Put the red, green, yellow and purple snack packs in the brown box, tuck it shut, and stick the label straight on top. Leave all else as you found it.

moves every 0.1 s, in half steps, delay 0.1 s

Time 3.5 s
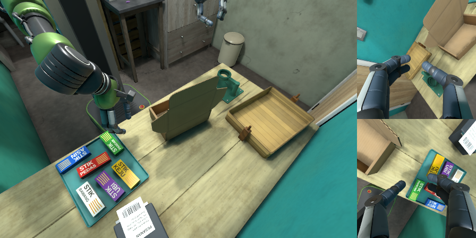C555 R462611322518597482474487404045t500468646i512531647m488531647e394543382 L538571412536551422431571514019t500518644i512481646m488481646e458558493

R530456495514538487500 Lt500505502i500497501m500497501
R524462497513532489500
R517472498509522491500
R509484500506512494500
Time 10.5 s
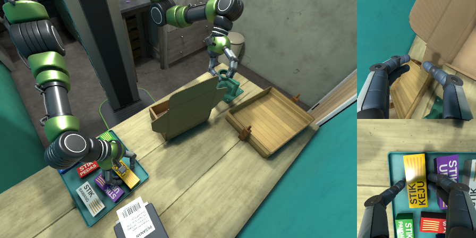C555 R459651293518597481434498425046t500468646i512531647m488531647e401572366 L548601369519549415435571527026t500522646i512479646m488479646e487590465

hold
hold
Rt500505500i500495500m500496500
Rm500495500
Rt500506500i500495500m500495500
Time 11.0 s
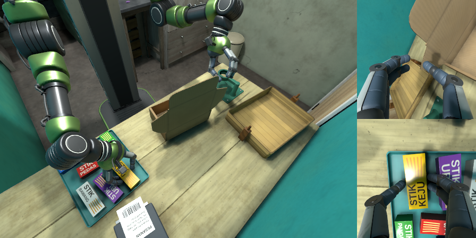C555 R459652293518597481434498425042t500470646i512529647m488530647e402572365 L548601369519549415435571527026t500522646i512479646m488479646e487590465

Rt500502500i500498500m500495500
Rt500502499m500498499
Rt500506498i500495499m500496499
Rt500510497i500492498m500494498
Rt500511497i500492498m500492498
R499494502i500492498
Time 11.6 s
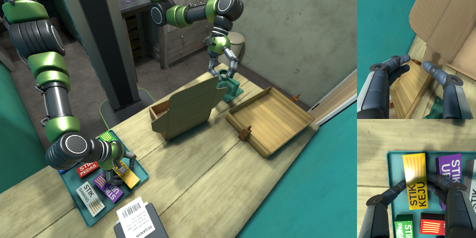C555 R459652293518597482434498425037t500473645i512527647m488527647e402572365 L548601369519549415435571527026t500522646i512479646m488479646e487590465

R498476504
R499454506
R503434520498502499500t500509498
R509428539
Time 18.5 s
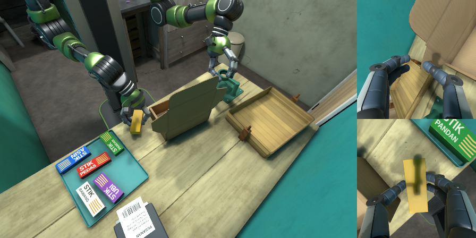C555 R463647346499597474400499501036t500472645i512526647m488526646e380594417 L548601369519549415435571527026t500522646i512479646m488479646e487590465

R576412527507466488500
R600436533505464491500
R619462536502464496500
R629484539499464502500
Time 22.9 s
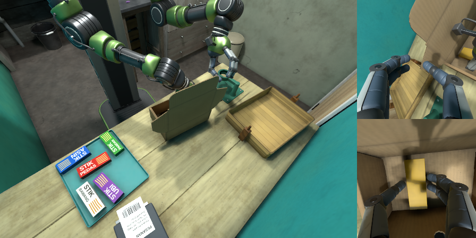C555 R517649362513597478415499448044t500468645i512530647m488530647e417582401 L548602369519549415435571527026t500522646i512479646m488479646e487590465

R474408489496498498500
R451420474496494495500
R422446456492492494500
R397468443490490490500
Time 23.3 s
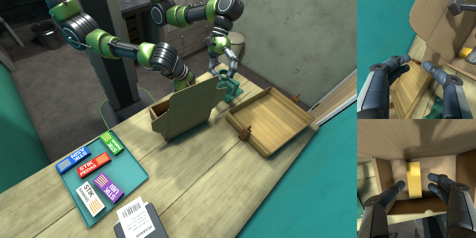C555 R514635360514596476415499447047t500468645i512531647m488531647e413584402 L548602369519549415435571527026t500522646i512479646m488479646e487590465

R384484433488490489500
R379490429488490489500
R383496422490490490500
R390500414493490492500
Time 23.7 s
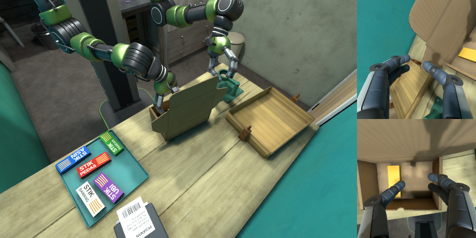C555 R497631349521594472419501442047t500468645i512531647m488531647e400589404 L548601369519549415435571527026t500522646i512479646m488479646e487590465

R399504405495488497500
R408506396499488502500
R413510390502486505500
R420510387503486506500
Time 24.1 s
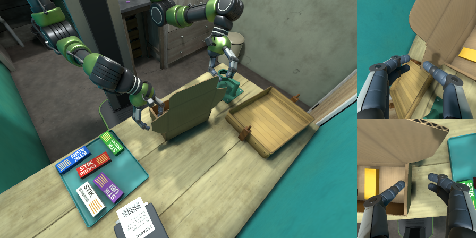C555 R480631334526592471423502437047t500468645i512531647m488531647e393590402 L548601369519549415435571527026t500522646i512479646m488479646e487590465

R420512387504486509500
R421512385504486509500
R421512385504486509500
R421510385504486509500
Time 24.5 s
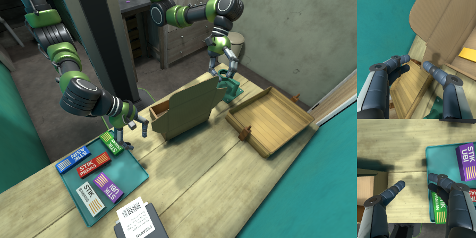C555 R468633315525594475428500431047t500468645i512531647m488531647e395587390 L548602369519549415435571527026t500522646i512479646m488479646e487590465

R423510386506486510500
R424510387506486510500
R429510396505488507500
R437508410503488506500
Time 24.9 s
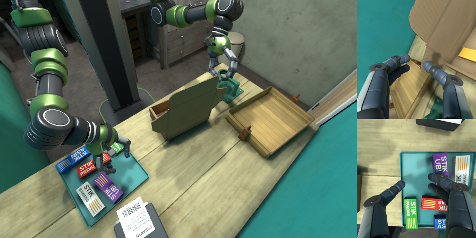C555 R455636296522595480434499425047t500468645i512531647m488531647e396579373 L548601369519549415435571527026t500522646i512479646m488479646e487590465

R452504433
R470500459503494504500
R484498480
R492498494
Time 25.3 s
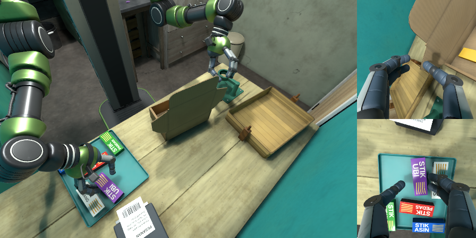C555 R447637283520596483438499421047t500468645i512531647m488531647e396569360 L548601369519549415435571527026t500522646i512479646m488479646e487590465

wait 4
R501498503
hold
hold
R501516503
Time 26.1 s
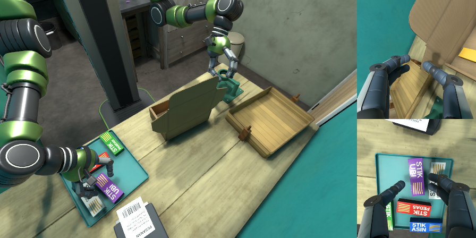C555 R446637282520597484439499421047t500468645i512531647m488531647e397567358 L548601369519549415435571527026t500522646i512479646m488479646e487590465

R499536502497500501500
R499550502
R499554502
R499546502
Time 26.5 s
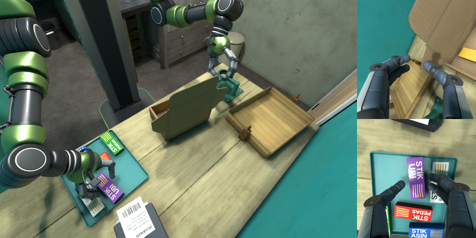C555 R446643282519597483439498421047t500468645i512531647m488531647e397566357 L548601369519549415435571527026t500522646i512479646m488479646e487590465

R498538504
R498526504
R498520504
R498516504
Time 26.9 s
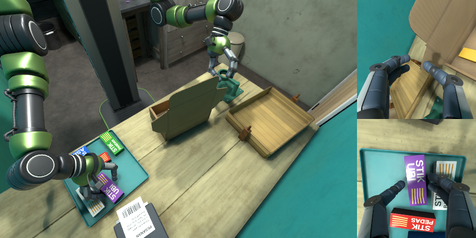C555 R446650282519597483439498421047t500468645i512531647m488531647e398563354 L548601369519549415435571527026t500522646i512479646m488479646e487590465

R498512504
R498510504
hold
hold
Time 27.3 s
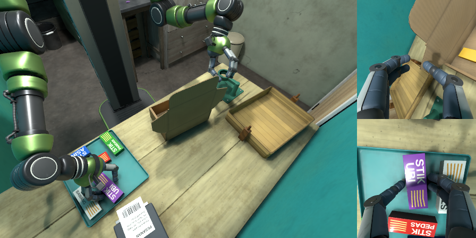C555 R446652282519597483439498421047t500468645i512531647m488531647e399560352 L548601369519549415435571527026t500522646i512479646m488479646e487590465

hold
hold
Rt500504500i500495500m500496500
Rt500505500i500494500m500495500
hold
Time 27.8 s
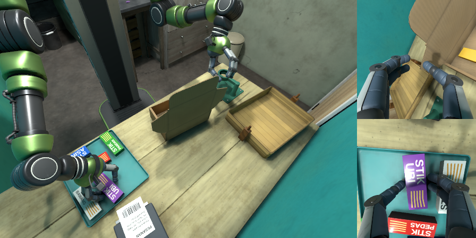C555 R446652282519597482439498421044t500469645i512530647m488530647e399559351 L548601369519549415435571527026t500522646i512479646m488479646e487590465

Rt500505500i500494500m500495500
Rt500499500i500499500m500495500
Rt500503499i500497499m500498499
Rt500507498i500494498m500496499
Rt500512497i500492498m500494498
R498492504
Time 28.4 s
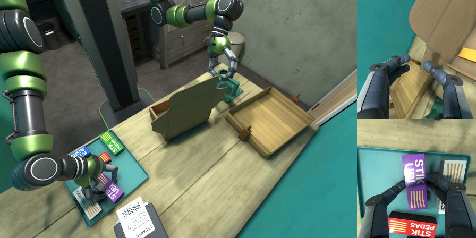C555 R446652282519597483439498421038t500471645i512526647m488526646e399559351 L548601369519549415435571527026t500522646i512479646m488479646e487590465

R498474504i500492498
R500454504500502500500m500493499
R503434515500504500500m500493498
R512426533502506501500
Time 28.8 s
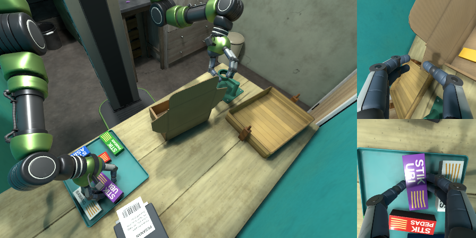C555 R446650282519597482438498421036t500473645i512526647m488526646e398563354 L548602369519549415435571527026t500522646i512479646m488479646e487590465

R525438568504512502500
R539456598504518505500
R547472620506522506500
R549478628504524505500
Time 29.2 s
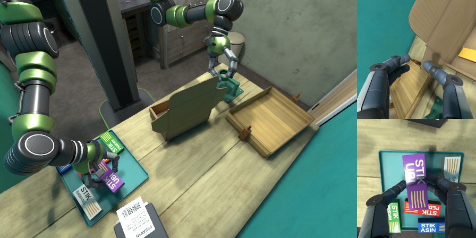C555 R449640290517597483434498425036t500473645i512526647m488526646e397574367 L547601369519549415435571527026t500522646i512479646m488479646e487590465

R550480631505526503500
R550482631505526503500
R548480630504526502500
R552478628502524501500
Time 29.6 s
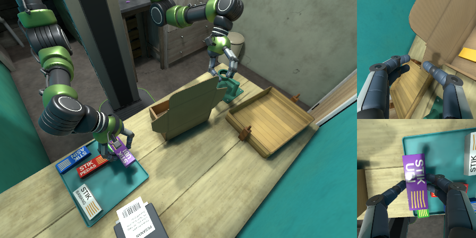C555 R456637308512598483425498434036t500473645i512526647m488526646e395585385 L548601369519549415435571527026t500522646i512479646m488479646e487590465

R562476622498520499500
R573474614496516495500
R585476604494512494500
R596480597494508494500
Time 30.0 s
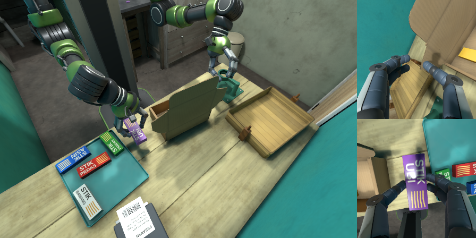C555 R467633331509598481417498445036t500473645i512526647m488526646e393590398 L548601369519549415435571527026t500522646i512479646m488479646e487590465

R605486588494504494500
R609490581
R610494575
R605496567499498497500
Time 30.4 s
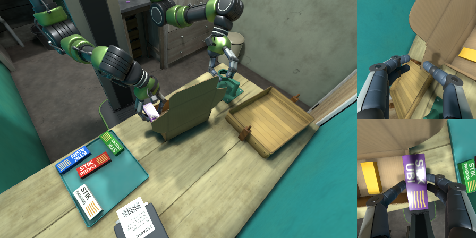C555 R484630346511597477414498448036t500473645i512526647m488526646e396590403 L548602369519549415435571527026t500522646i512479646m488479646e487590465

R585498552
R560498536
R532498521
hold
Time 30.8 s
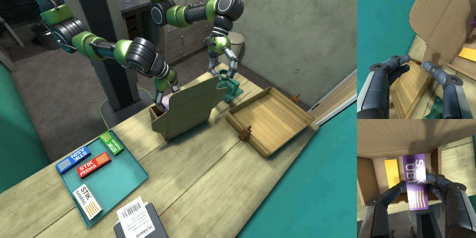C555 R499630355512597477415498448036t500473645i512526647m488526646e404588403 L548602369519549415435571527026t500522646i512479646m488479646e487590465

hold
R499498502
hold
hold
R504518493
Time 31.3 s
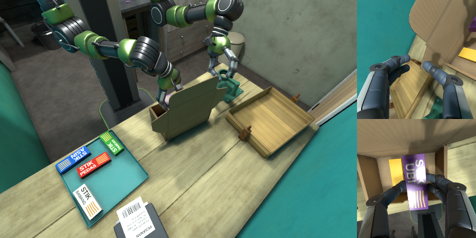C555 R501630357512597477415498448036t500473645i512526647m488526646e405588403 L548602369519549415435571527026t500522646i512479646m488479646e487590465

R507540488
R505564487
R502578492
R499584497
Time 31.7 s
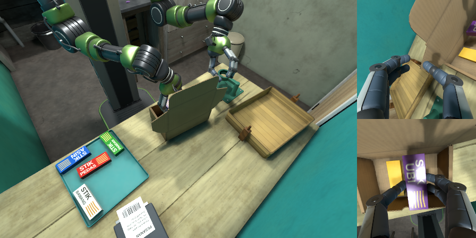C555 R502637355512597477415498447036t500473645i512526647m488526646e406587402 L548602369519549415435571527026t500522646i512479646m488479646e487590465

R497582501
R496566503
R496548503
R497526501
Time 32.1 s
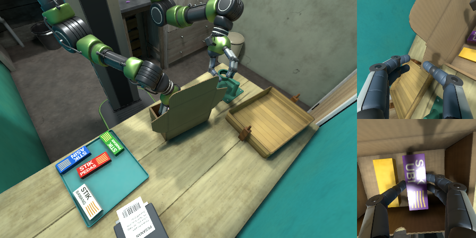C555 R502650355512597477415498448036t500473645i512526647m488526646e406587402 L548602369519549415435571527026t500522646i512479646m488479646e487590465

hold
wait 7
Rt500505499i500496499m500496499
R497496501t500499500i500499500m500499500
Rt500498500i500502500m500502500
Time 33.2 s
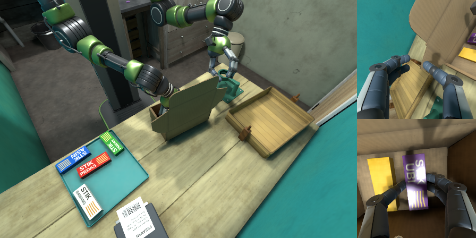C555 R502652355512597477415498447037t500472645i512526647m488526646e406587402 L548602369519549415435571527026t500522646i512479646m488479646e487590465

R497490501t500497500i500503500m500503500
R497472501t500497500i500504500m500504500
R497450501t500498500
R497426501i500503500
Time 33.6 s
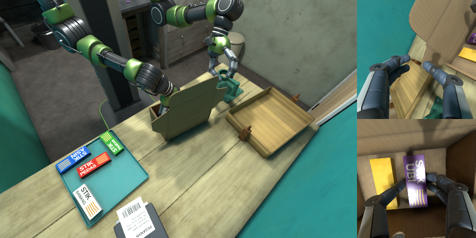C555 R502650355512597477415498447044t500469645i512530647m488530646e406587402 L548602369519549415435571527026t500522646i512479646m488479646e487590465

R495410497500502500500
R482408491498510499500m500501500
R466418479496520498500
R445440464496530495500
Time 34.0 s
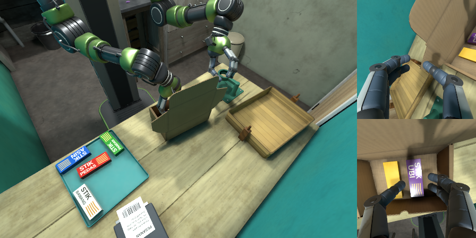C555 R500636354512596476414499450046t500468645i512532647m488531646e405587403 L548602369519549415435571527026t500522646i512479646m488479646e487590465

R431462452495538493500t500499500
R423478445495544493500
R421486440497546494500
R421488435498548495500
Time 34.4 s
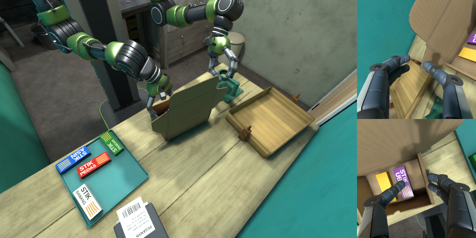C555 R490630346510595472405501469047t500468645i512532647m488531646e398590405 L548602369519549415435571527026t500522646i512479646m488479646e487590465

R420490433499548497500
R413494433501548498500
R404496437502548501500
R396500440502548501500
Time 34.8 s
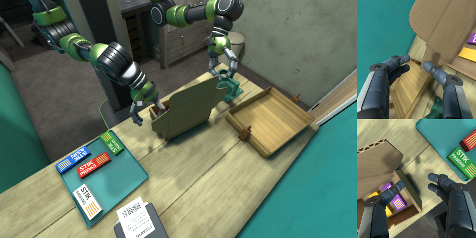C555 R477629334504595470400503496047t500467645i512532647m488531646e393591406 L548602369519549415435571527026t500522646i512479646m488479646e487590465

R393504445504548502500
R399512446504548502500
R408516444504548502500
R417520442503548504500
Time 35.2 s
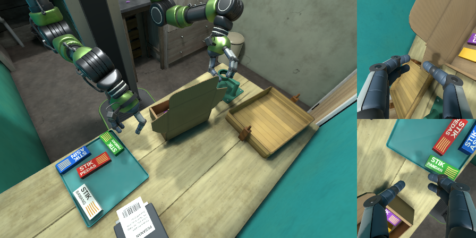C555 R460630325495596473403502523047t500467645i512532647m488531646e388592407 L548601369519549415435571527026t500522646i512479646m488479646e487590465

R422522442503548504500
R424520443503548504500
R424518443502548501500
R424516443502546501500
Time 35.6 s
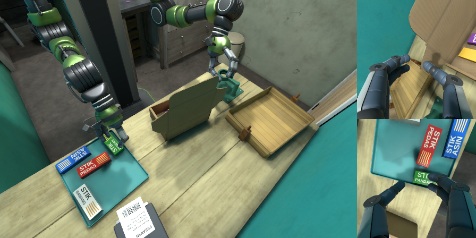C555 R447634315487597477413500549047t500467645i512532647m488531646e387592405 L548602369519549415435571527026t500522646i512479646m488479646e487590465

R425514444502546501500
R427512445501546503500
R433510451499542502500
R447508463499532502500
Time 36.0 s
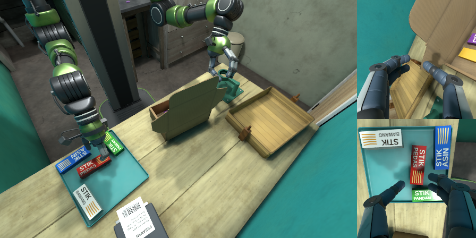C555 R435636306481597483428499570047t500467645i512532647m488531646e387591402 L548601369519549415435571527026t500522646i512479646m488479646e487590465

R463504476500522500500
R479502489500512500500
hold
hold
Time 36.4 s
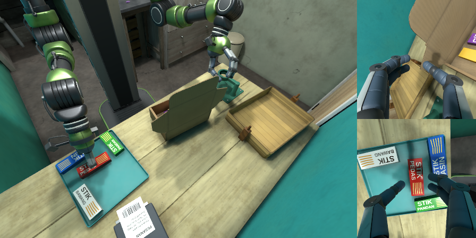C555 R429637302479597485438498578047t500467645i512532647m488531646e387591399 L548601369519549415435571527026t500522646i512479646m488479646e487590465

hold
hold
R499522502t500498500i500502499m500502500
R499544502
R498560504i500501500
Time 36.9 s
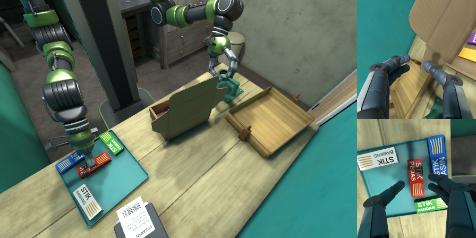C555 R429639302479597485438498578048t500467645i512532647m488532646e387591399 L548602369519549415435571527026t500522646i512479646m488479646e487590465

R499562502
R499554502
R499544502
R499528502
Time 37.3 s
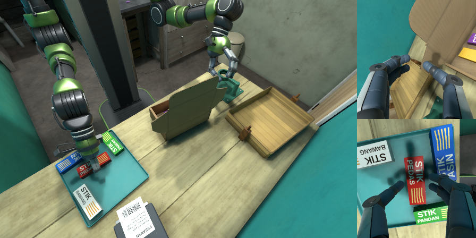C555 R429649302479597485438498578050t500466645i512533647m488533646e387591399 L548601369519549415435571527026t500522646i512479646m488479646e487590465

hold
hold
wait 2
R499500502t500504500i500495500m500495500
hold
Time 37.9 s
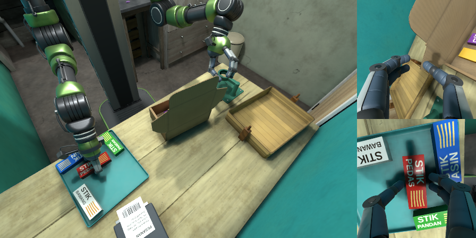C555 R429651302479597485438498578050t500466645i512533647m488533646e387591399 L548601369519549415435571527026t500522646i512479646m488479646e487590465

R499502502t500505500i500495500
Rt500504500i500495500m500495500
R499502502t500504500i500495500m500495500
R497498501t500501500i500495500
